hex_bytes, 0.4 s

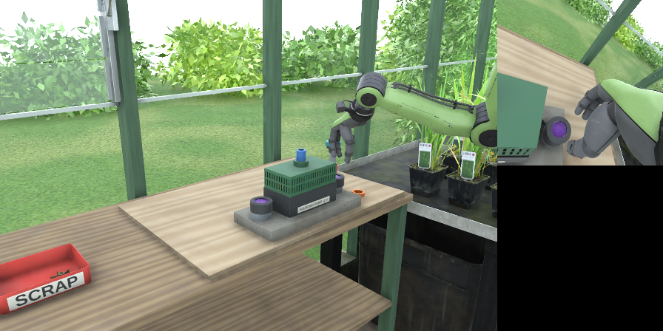R 256 335 1120, 0 100 1, -27 0 96, 45, tips 15 17 124, 24 76 126, 6 77 126, -10 40 66. Base. Camera 486, -1 31 95, 100 2 0

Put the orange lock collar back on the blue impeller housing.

5488E8B1F8158089ED883800800800800800800800800800800800800800800800
